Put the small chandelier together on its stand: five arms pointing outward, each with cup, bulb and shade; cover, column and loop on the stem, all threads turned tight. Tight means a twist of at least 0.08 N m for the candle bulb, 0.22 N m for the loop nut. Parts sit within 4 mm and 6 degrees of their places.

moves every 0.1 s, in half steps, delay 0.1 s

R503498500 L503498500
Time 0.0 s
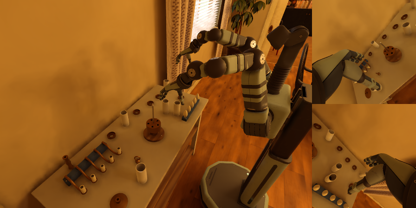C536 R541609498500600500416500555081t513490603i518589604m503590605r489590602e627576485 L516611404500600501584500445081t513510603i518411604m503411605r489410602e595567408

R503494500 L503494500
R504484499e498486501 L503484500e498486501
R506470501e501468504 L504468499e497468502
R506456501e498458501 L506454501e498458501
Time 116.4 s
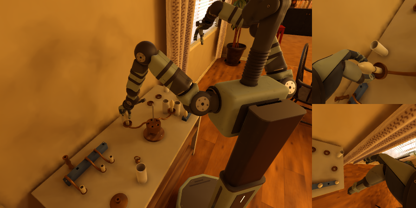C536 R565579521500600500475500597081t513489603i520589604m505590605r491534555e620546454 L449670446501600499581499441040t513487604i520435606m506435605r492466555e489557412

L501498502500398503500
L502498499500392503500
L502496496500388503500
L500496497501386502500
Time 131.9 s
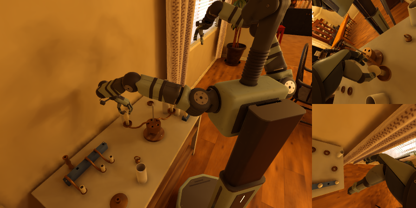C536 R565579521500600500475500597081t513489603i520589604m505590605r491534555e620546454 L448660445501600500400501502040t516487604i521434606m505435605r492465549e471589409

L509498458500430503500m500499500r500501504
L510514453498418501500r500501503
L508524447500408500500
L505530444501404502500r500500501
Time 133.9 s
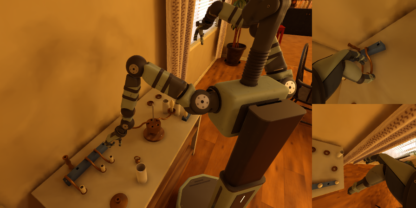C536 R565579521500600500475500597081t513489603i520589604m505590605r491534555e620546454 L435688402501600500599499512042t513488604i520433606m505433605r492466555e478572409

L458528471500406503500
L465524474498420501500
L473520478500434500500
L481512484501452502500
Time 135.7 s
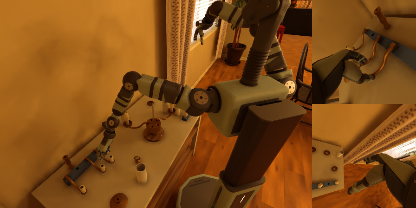C536 R565579521500600500475500597081t513489603i520589604m505590605r491534555e620546454 L422696394501600501551499586042t513488604i520433606m505433605r492466555e472590411

L500516500t499495500i500505500m500505500
L497532500501500502500i500505500
L499544498t500499500i500502500m500501500
L500550497t501492499i500505499m500503499r500500499
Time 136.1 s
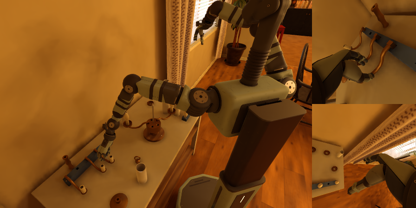C536 R565579521500600500475500597081t513489603i520589604m505590605r491534555e620546454 L422702394500600501551499586034t512484604i520437606m505438605r492466555e471594412

L502548499t500501500i500502499m501500500r499500500
L502534499t501494499i500504499m500504499r500500499
L503518498t500502500i500499500m500500501r500500501
L503506498
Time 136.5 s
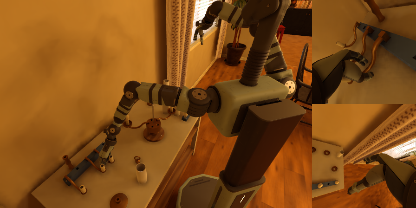C536 R565579521500600500475500597081t513489603i520589604m505590605r491534555e620546454 L421711394500600501551499586027t513480604i520441605m505440604r492466555e471603413

hold
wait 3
Lt500497501i500502501m500504500
Lt500496501i500504501m500506500
Lt500496500i500505500m500506500
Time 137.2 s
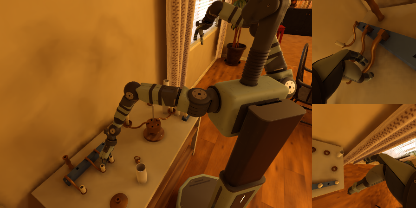C536 R565579521500600500475500597081t513489603i520589604m505590605r491534555e620546454 L422711394500600501551499586030t513482604i520440605m505439606r492466556e471604413

Lt500494500i500507500m500506500
L503498500t500495500i500507500m500506500
Lt500496500i500506500m500506500
Lt500495500i500506500m500506500
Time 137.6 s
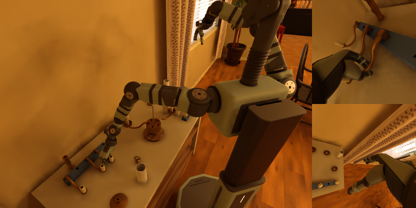C536 R565579521500600500475500597081t513489603i520589604m505590605r491534555e620546454 L422711394500600501551499586016t513476605i520447606m505447606r492466556e471604413

Lt500495500
Lt500495499i500503499m500500499
Lt500494498i499504498m500504498r500500499
Lt501489496i499507497m500507496r500500497
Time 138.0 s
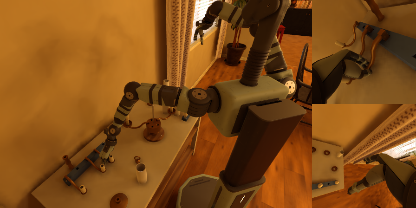C536 R565579521500600500475500597081t513489603i520589604m505590605r491534555e620546454 L422711394500600501551499586009t513472605i520451606m505451606r492466556e471604413

Lt501485495i498510497m499510496
L503496498501500504500t501485494m499508496r500500497
L503496498506500511500
L503496498507500512500t502484495r500500498
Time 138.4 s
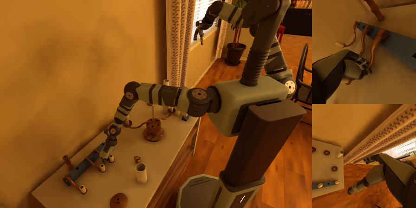C536 R565579521500600500475500597081t513489603i520589604m505590605r491534555e620546454 L422711395498600502551500586007t513472604i520452606m505452605r492466552e471604413

L503492498506500508500t502484495r500500498
L503488498504500505500
L503482498m500507497r500500498
L502476499
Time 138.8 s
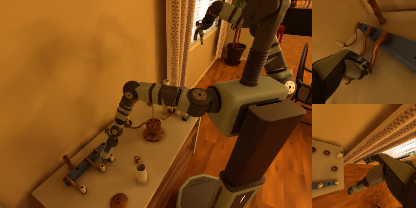C536 R565579521500600500475500597081t513489603i520589604m505590605r491534555e620546454 L422710394493600505551499586007t513472605i520452606m505453605r492466550e470602411

L503470500
L502466499r500499498
L502466499
L503460500
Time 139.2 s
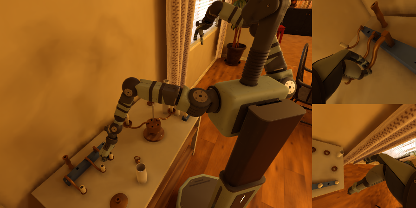C536 R565579521500600500475500597081t513489603i520589604m505590605r491534555e620546454 L422705394493600505551499586007t513472605i520452606m506453605r492466548e470597410

L502446503501502502500
L499434516500512500500r500499499
L496426531500528500500
L491430554499548498500
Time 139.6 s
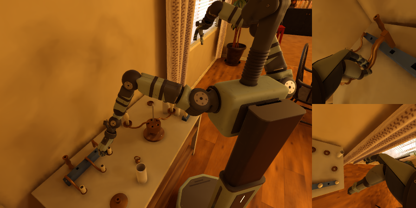C536 R565579521500600500475500597081t513489603i520589604m505590605r491534555e620546454 L421693397493600506557499582007t513472605i520453606m506453605r492465547e472587409

L487442577499566498500
L482454596499582498500
L479460608499594498500
L478464614497598500500
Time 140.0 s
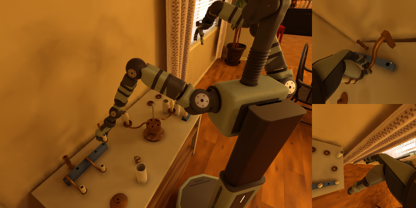C536 R565579521500600500475500597081t513489603i520589604m505590605r491534555e620546454 L418682415497600508590499543007t513472605i520453606m506453605r492464546e477575412

L481466614497600500500
L488468614497600500500
L502474613500600500500
L519480613500600500500
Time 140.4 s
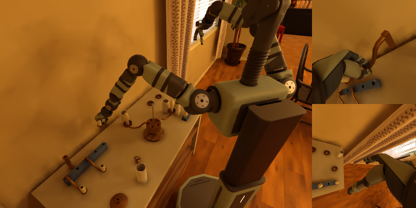C536 R565579521500600500475500597081t513489603i520589604m505590605r491534555e620546454 L414675439502600505596499472007t513472605i520453606m506453605r492464546e479572414

L539488608500600500500
L559494599500600500500
L577500587500600500500
L592506573500602500500
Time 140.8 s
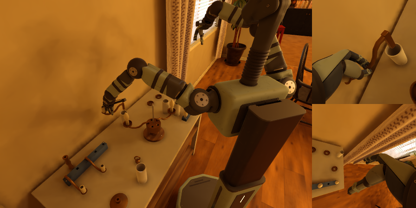C536 R565579521500600500475500597081t513489603i520589604m505590605r491534555e620546454 L423673461504600502552500414007t513472605i520453606m506453605r492464546e478577416

L605510557500600500500
L614514542500600500500
L620516530500600500500
L621518525501600502500
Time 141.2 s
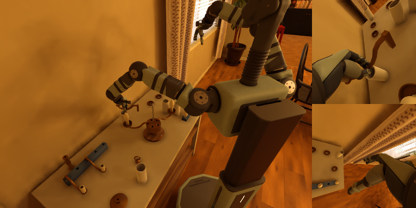C536 R565579521500600500475500597081t513489603i520589604m505590605r491534555e620546454 L445676473503600499480500402007t513472605i520453606m506453605r492464546e478583422

L624518522501598502500
L616518521502590499500
L600514517502578499500
L573510511500560500500
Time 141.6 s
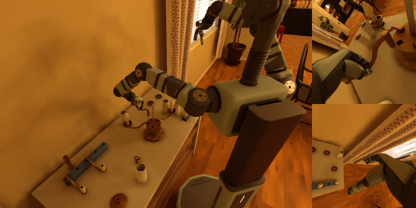C536 R565579521500600500475500597081t513489603i520589604m505590605r491534555e620546454 L469680478501600499422500437007t513472605i520453606m506453605r492464546e483589433

L548504504500538500500t502484494m499506497
L527502500499520498500
L514500499499510498500
L510498500
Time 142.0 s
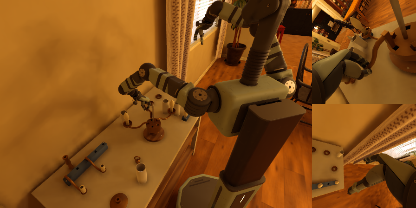C536 R565579521500600500475500597081t513489603i520589604m505590605r491534555e620546454 L478682479501600498409500459007t513472604i520452606m506452605r492464546e487592439

L507496500500502500500
L506496498
hold
hold
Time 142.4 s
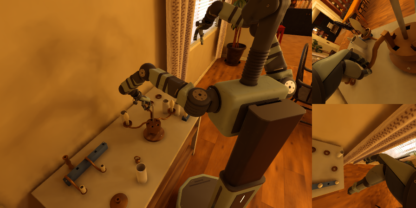C536 R565579521500600500475500597081t513489603i520589604m505590605r491534555e620546454 L478682480501600498408500461007t513472604i520452606m505452605r492464546e487593440

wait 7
L506504495501502502500
L508512494504504502500
L508512494
L506510495501502502500
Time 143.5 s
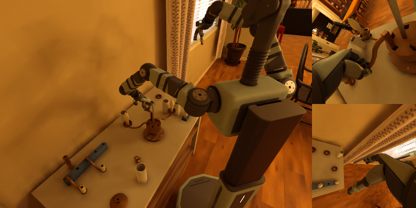C536 R565579521500600500475500597081t513489603i520589604m505590605r491534555e620546454 L479683479500600500408500462007t513472604i520452606m505452605r492464546e488593440

L505508496
L505506496
L503504498i498509496m499506498
L502502499
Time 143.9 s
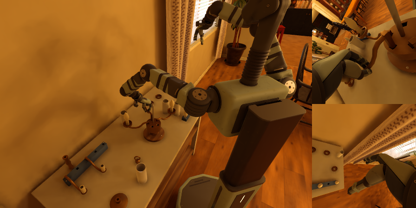C536 R565579521500600500475500597081t513489603i520589604m505590605r491534555e620546454 L479686479499600500407500463007t513472604i520452606m505452605r492464546e488594441

L500500500
L503500500
L504502499
L506500498
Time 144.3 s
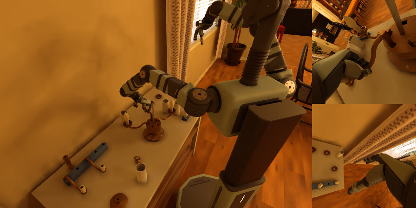C536 R565579521500600500475500597081t513489603i520589604m505590605r491534555e620546454 L479687479500600500407500463007t513472604i519452606m505452606r492464546e488596441

L506500495
L504500495
L502502496
hold
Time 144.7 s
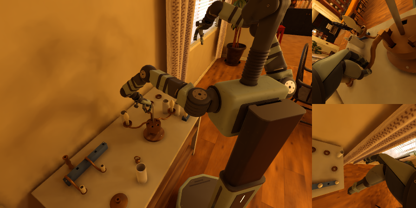C536 R565579521500600500475500597081t513489603i520589604m505590605r491534555e620546454 L479688479500600500407500462007t513472604i519452606m505452606r492464546e488596441

L502502499
hold
L503500498
hold
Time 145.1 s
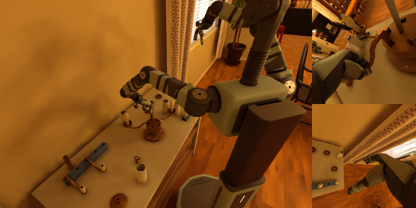C536 R565579521500600500475500597081t513489603i520589604m505590605r491534555e620546454 L479689479500600500407500463007t513472604i519452606m505452606r492464546e488597441

hold
L504498499
hold
hold
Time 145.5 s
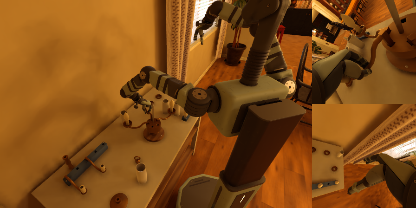C536 R565579521500600500475500597081t513489603i520589604m505590605r491534555e620546454 L479689479500600500407500463007t513472604i519452606m505452606r492464546e488597441

hold
L502498496502498499500
L501500494
L501502494502498499500
hold
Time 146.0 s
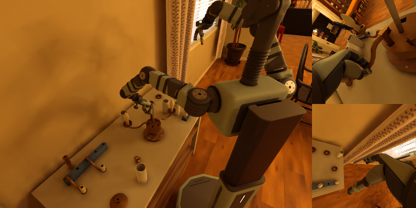C536 R565579521500600500475500597081t513489603i520589604m505590605r491534555e620546454 L479689479500600501408500462007t513472604i519452606m505452606r492464546e487597440

L503500498
L504500499
L504500499
L503500498
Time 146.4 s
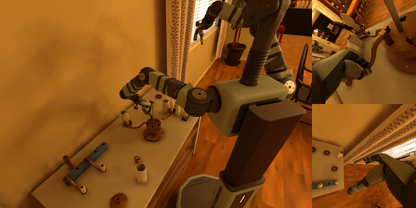C536 R565579521500600500475500597081t513489603i520589604m505590605r491534555e620546454 L479690479501600501408501461007t513472604i519452606m505452606r492464546e487598440

hold
hold
hold
hold
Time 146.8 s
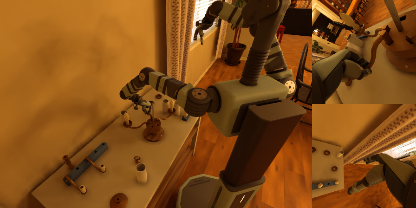C536 R565579521500600500475500597081t513489603i520589604m505590605r491534555e620546454 L479690479500600501408501461007t513472604i519452606m505452606r492464546e487599440

hold
L503498498t501492498i500505499m500503499
Lt501500500i500501500m500501500
L503496498t500501500i500499500m500499500
hold
Lt500500499i499499500m500499500
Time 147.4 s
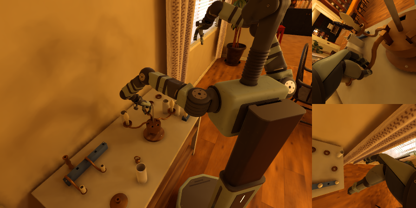C536 R565579521500600500475500597081t513489603i520589604m505590605r491534555e620546454 L479691479500600501408501461010t513474605i520451606m505451606r492464546e487599440

L505498496t500502500i500496500m500496500r500501503
Lt500506500i500493499m500493499r500502505
Lt500507500i501492499m500492499r500501506
Lt500504500r500501505
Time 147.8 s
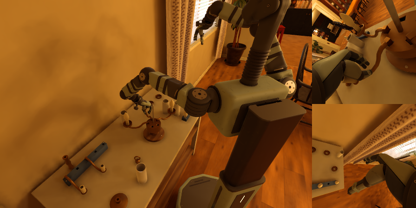C536 R565579521500600500475500597081t513489603i520589604m505590605r491534555e620546454 L479690479500600501408501461018t513477604i519446605m505446605r492466550e487598440

Lr500500504
hold
hold
L503492498
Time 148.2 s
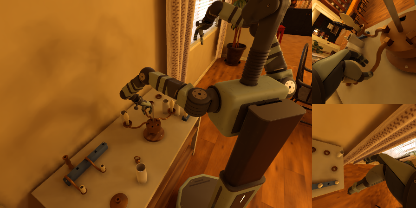C536 R565579521500600500475500597081t513489603i520589604m505590605r491534555e620546454 L479690479500600501408501461025t513479604i520442605m505442605r492466555e487598440

L503484498
L503468498
L504444499
L506432491
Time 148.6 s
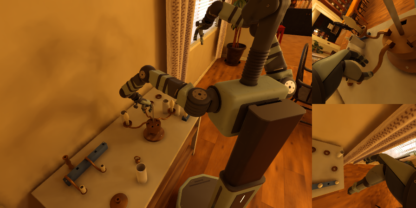C536 R565579521500600500475500597081t513489603i520589604m505590605r491534555e620546454 L479686479500600501408501461025t513479604i520442605m505442605r492466555e487596440

L506436475
L510454453
L514478432
L515496424497500500500
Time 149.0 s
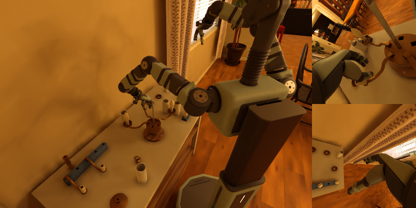C536 R565579521500600500475500597081t513489603i520589604m505590605r491534555e620546454 L480675472500600501408501461025t513479604i520442605m505442605r492466555e490583439

L513504428e502478489
L512510446498500501500e494484485
L509518468
L505524486
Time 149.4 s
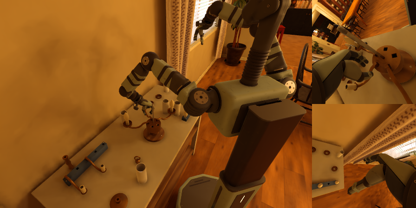C536 R565579521500600500475500597081t513489603i520589604m505590605r491534555e620546454 L482676459500600500408500461025t513479604i520442605m505442605r492466555e491578437

L502526496
L502524499
L502520499
L503514498
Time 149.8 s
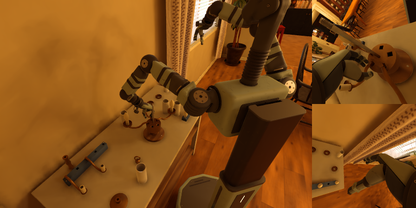C536 R565580521500600500475500597081t513489603i520589604m505590605r491534555e620546454 L482682458500600500408500461025t513479604i520442605m505442605r492466555e490581438

L503506498
L503502498
Li500499501
hold
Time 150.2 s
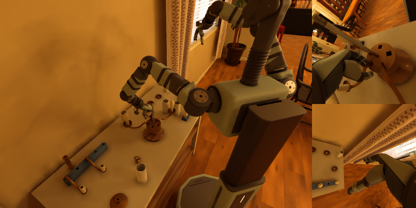C536 R565579521500600500475500597081t513489603i520589604m505590605r491534555e620546454 L482683458500600500408500461024t513479604i520443605m505442605r492466555e489583438

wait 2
Li500498501
Li500497501
hold
L502504499
Lt500503500i501493500m501497500
L502502499t500507500i501488500m501493500
L502500499t500510500i501483500m500490500
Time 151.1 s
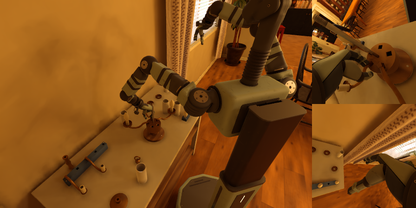C536 R565579521500600500475500597081t513489603i520589604m505590605r491534555e620546454 L482683458500600500408501461025t513480604i520443605m505441605r492466555e489583438

Lt500511500i500479499m500489500
L503494498t500512500i500482499m500489500
L502482499t500510500i499494500m500491500
L492474503500492500500i500501501
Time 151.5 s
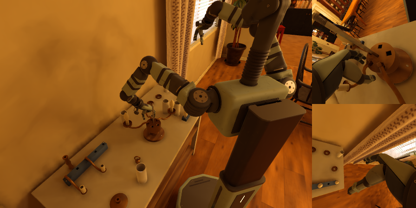C536 R565580521500600500475500597081t513489603i520589604m505590605r491534555e620546454 L482683458500600500408500461055t512492604i520421604m505428605r492466555e490583438

L478470507500478500500i500504501
L455470513500460500500
L435472523501442502500
L417482529501426502500
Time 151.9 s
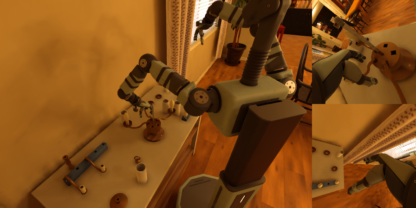C536 R565579521500600500475500597081t513489603i520589604m505590605r491534555e620546454 L477677460500600500415500447063t512499604i520422605m505423605r492466555e488579434

L404492535501414502500
L396502538501406502500
L396510538501404502500
L404514535500412503500
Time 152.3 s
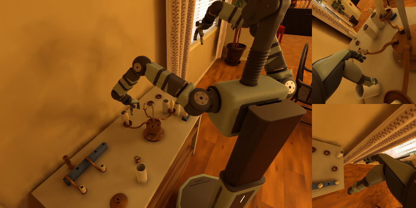C536 R565579521500600500475500597081t513489603i520589604m505590605r491534555e620546454 L457676467500600500460500408064t512499604i520422605m505423605r492466555e482578425

L419516528500426503500
L441514521501444502500
L464508515501464502500
L480504507500480503500
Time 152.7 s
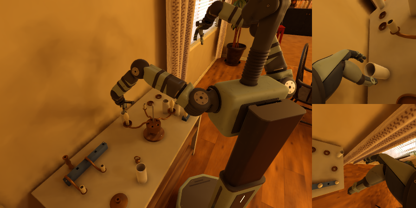C536 R565579521500600500475500597081t513489603i520589604m505590605r491534555e620546454 L439679474501600500514500401064t512499604i520422605m505423605r492466555e480582424

L492502503500490503500
L500500500500496500500
L502498499500498500500
hold
